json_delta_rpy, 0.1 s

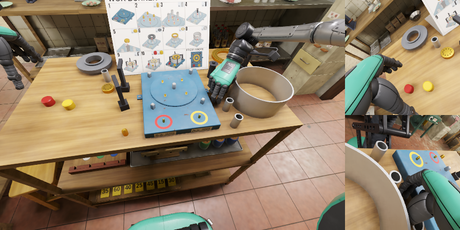R 522 -275 20, -2 1 -100, -64 77 1, 25, tips 15 27 125, 24 67 125, 6 66 125, -10 40 66, -22 39 60. L 542 298 179, 0 0 -100, -100 -1 0, 96, tips 15 12 123, 21 -106 124, 4 -106 125, -13 -107 122, -28 -104 102. Base. Head -10 42. Camera 148 -14 421, 61 -13 -78, -17 -99 3

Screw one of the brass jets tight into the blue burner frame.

{"right": {"position": {"x": 0.0, "y": 0.3, "z": -0.4}, "grip": 0.18, "thumb": {"thumb_x": 0.0, "thumb_y": 2.2, "thumb_z": 0.0}, "index": {"index_x": 0.0, "index_y": -1.3, "index_z": 0.0}, "middle": {"middle_x": 0.0, "middle_y": -1.5, "middle_z": 0.0}}}
